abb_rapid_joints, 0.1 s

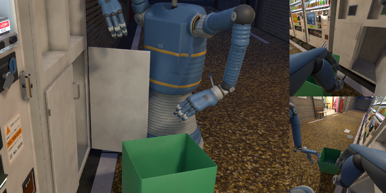R joints 155 1 29 92 20 -51 -33, 541 72 1064, -36 7 -93, 57 80 -16, 41, tips 26 41 198, 37 108 200, 7 108 200, -22 108 194. L joints 125 53 -33 128 -81 62 29, 370 415 612, 16 -63 -76, -99 -10 -12, 49, tips 27 -37 197, 37 -112 199, 7 -112 199, -22 -114 194. Torso joints 80. Camera 1699 1447 1355, -65 -66 -36, -72 69 3
T_ROB_R: MoveAbsJ [155.5,1.3,28.9,92.2,20.4,-50.7,-33.1], vmax, fine, tool0;
T_ROB_R: g_MoveTo 40.9;
T_ROB_R: Set_thumb [26.1,41.4,198.1];
T_ROB_R: Set_index [36.9,108.2,200.1];
T_ROB_R: Set_middle [7.0,108.1,199.7];
T_ROB_R: Set_ring [-21.8,108.4,193.7];
T_ROB_L: MoveAbsJ [125.3,52.7,-32.8,127.6,-81.4,62.3,28.8], vmax, fine, tool0;
T_ROB_L: g_MoveTo 49.2;
T_ROB_L: Set_thumb [26.7,-37.1,197.5];
T_ROB_L: Set_index [37.1,-112.3,199.2];
T_ROB_L: Set_middle [7.5,-112.1,199.3];
T_ROB_L: Set_ring [-21.7,-113.6,193.8];
Set_torso [79.9];

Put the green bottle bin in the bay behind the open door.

T_ROB_R: MoveAbsJ [155.6,1.3,28.9,92.2,20.4,-50.7,-33.1], vmax, fine, tool0;
T_ROB_R: g_MoveTo 41.3;
T_ROB_R: Set_thumb [26.1,41.5,198.1];
T_ROB_R: Set_index [36.8,108.4,199.9];
T_ROB_R: Set_middle [7.1,108.4,199.8];
T_ROB_L: MoveAbsJ [128.3,44.0,-36.3,120.4,-85.4,58.3,35.6], vmax, fine, tool0;
T_ROB_L: Set_thumb [26.9,-36.7,197.6];
T_ROB_L: Set_index [37.1,-112.6,199.3];
T_ROB_L: Set_middle [7.5,-112.3,199.4];
T_ROB_L: Set_ring [-21.7,-113.7,193.8];
